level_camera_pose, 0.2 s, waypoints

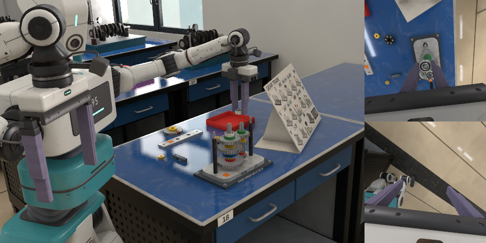R -219 333 675, 0 100 0, -34 0 -94, 128. L 178 506 1480, 0 100 0, 67 0 -75, 34. Base. Camera 731, -2 34 94, 100 6 0
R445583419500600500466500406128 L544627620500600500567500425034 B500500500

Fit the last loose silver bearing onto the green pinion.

L545631618500600500567500426023
